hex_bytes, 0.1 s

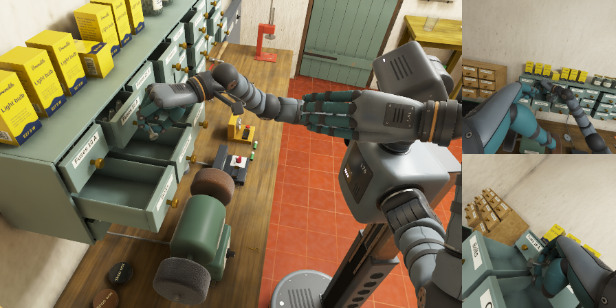R -175 439 519, -63 71 -31, -55 -69 -47, 1, tips 18 34 106, 19 55 108, 7 45 63, -10 43 56, -22 42 51. L 192 314 446, -37 57 73, 92 33 21, 96, tips 15 12 123, 21 -106 124, 4 -106 125, -13 -107 122, -28 -104 102. Camera 1868, 2 70 72, 100 -3 0

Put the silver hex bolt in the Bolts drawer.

88987189D8237CC7D6FFF800800800800800800800800800800800800800800800800800800800800800000800800800800800800800800800800800800800800800
